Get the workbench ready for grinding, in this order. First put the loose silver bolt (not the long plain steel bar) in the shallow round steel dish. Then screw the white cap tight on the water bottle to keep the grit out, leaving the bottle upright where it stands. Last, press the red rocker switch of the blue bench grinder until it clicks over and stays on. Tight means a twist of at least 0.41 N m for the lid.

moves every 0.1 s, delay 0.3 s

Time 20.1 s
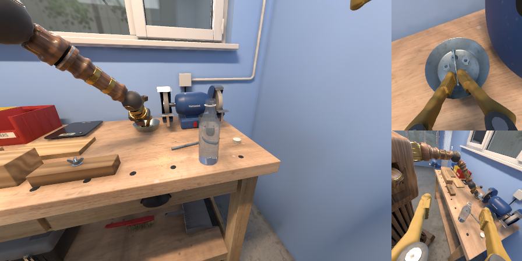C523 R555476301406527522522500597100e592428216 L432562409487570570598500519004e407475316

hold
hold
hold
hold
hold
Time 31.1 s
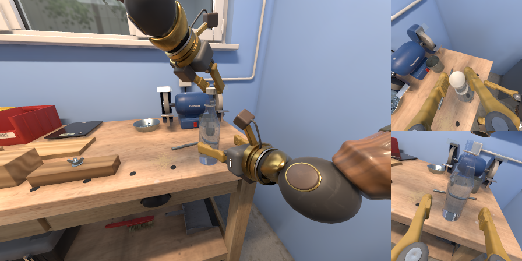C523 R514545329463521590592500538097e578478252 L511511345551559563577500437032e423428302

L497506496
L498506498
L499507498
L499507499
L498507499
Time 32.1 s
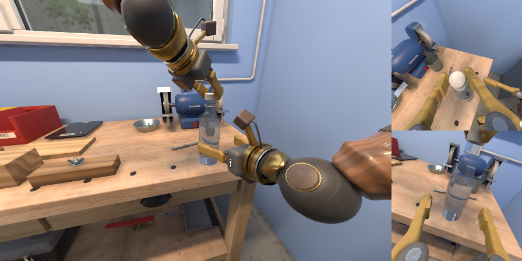C523 R514545329463521590592500538097e578478252 L510514344551558563577500437032e423431305

hold
hold
L498499499
hold
L498502499
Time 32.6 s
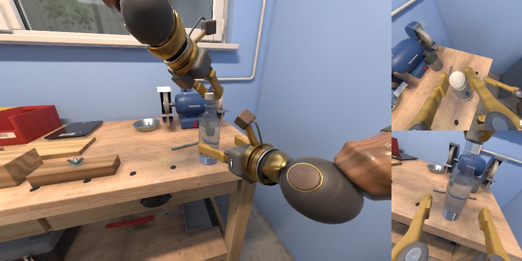C523 R514545329463521590592500538097e578478251 L510514344551559563577500437032e423431304

L498504499
L498506499
L498506499
L499507499
L499506499
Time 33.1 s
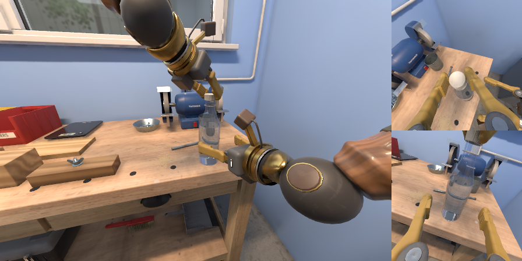C523 R514545329463521590592500538097e578478252 L510515344551559563577500437032e422431305

L499507499
R500499498 L499499498500500500500
hold
hold
hold
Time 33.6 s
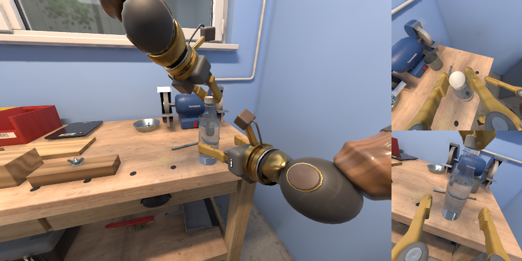C523 R514545329463521590592500538097e578478252 L510517344551558563578500437032e423433306

hold
hold
R497499502 L499499499499500500524
R495500507
R492502515 L498499498498497501500
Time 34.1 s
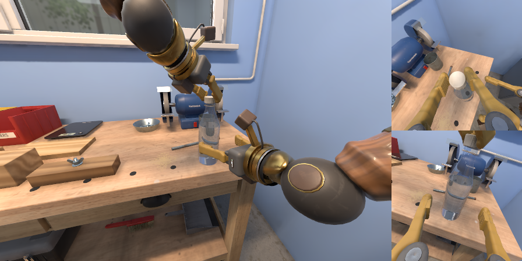C523 R514545329463521590592500538097e579478251 L510516344551558563577500437032e423433306

R489504522 L497498499496492502512
R487506527 L497497499493484503500
R486506528 L497495500490476504500
R488506526 L497494499487468506500
R490504521 L496494499485464506500
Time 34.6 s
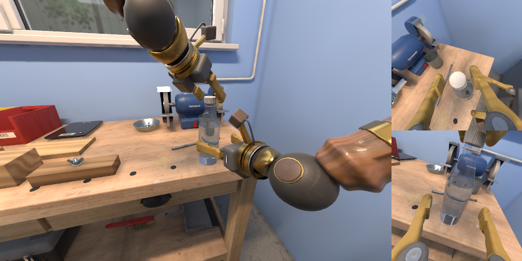C523 R512546334463521590592500538097e576479253 L509516344548561564580499440054e424432305

R493502514 L497493498483461505500
R495500508 L496493497482461504497
L496493496482461502497
R497499500500500500460 L497494494482461499500
R498499499500500500460 L497494494482461497500
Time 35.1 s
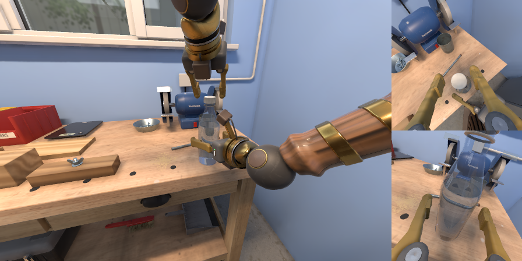C522 R511546344463521590593500538097e571481256 L511511345514575565598498481053e444418298

R499499499500500500460 L498494494483460496500
L498494495484460495500
L498495495485460493500
L499496496487460491500
R499498498 L499497496488460490500
